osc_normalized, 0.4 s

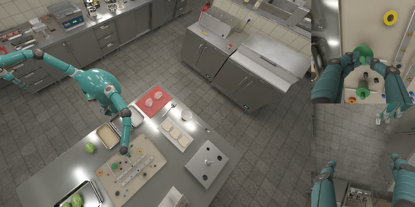R 385 -456 444, 0 0 -100, 0 100 0, 126, tips 0 -75 146, 12 74 147, -12 74 147. L 443 628 77, -1 -4 -100, 34 94 -4, 8, tips 0 14 145, 12 -12 146, -12 -11 146. Base. Camera 486 885 1444, -43 -16 -89, -44 90 5

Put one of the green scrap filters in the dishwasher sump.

[0.000, 0.000, 0.000, 0.000, 0.000, 0.000, -1.00, 0.000, 0.000, 0.000, 0.000, 0.000, 0.000, 0.000, 0.000, 0.000, -0.002, 0.000, 0.396, 0.000, 0.000, 0.000, 1.00, 0.000, -0.006, -0.003, 0.000, 0.000, 0.000, 0.000, 0.007, -0.004, 0.000, 0.000, 0.000]
